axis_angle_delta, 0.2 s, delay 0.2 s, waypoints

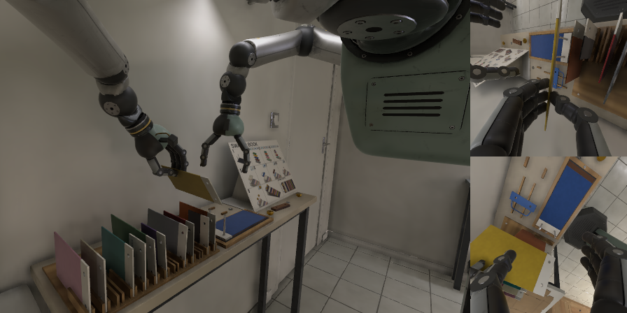R 486 -17 1044, 3 6 -100, -82 -57 -6, 108, tips 0 -64 145, 23 62 147, 0 62 147, -23 62 147. L 564 102 1029, 1 -66 -75, -1 75 -66, 0, tips 0 9 144, 23 -5 147, 0 -6 146, -23 -6 147. Base. Camera 28 496 1166, 63 -77 -14, -77 -64 5

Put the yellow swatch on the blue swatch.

right position: 0.0 0.3 0.1; rotation: 0.11 -0.04 0.99 9.1; gripper: 10.9; index: 0.0 0.1 0.0; middle: 0.0 0.1 0.0; ring: 0.0 0.0 0.0
left position: 0.0 -0.7 -0.5; rotation: -1.00 0.02 0.00 9.6; thumb: 0.0 -2.1 -1.2; index: 0.0 1.4 -0.7; middle: 0.0 0.9 -0.5; ring: 0.0 1.3 -0.6
base: 0.0 0.0 0.0
